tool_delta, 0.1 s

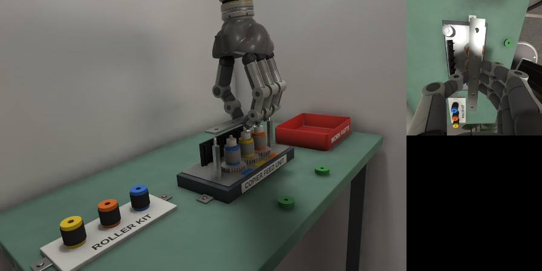R 75 144 591, 4 100 -3, 74 -5 -67, 22, tips 0 -24 176, 30 21 178, 0 21 178, -30 21 178. Camera 276, -3 30 96, 100 9 0

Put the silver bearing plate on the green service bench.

R500525489500500500485t500510497i500495498m500495498r500495498
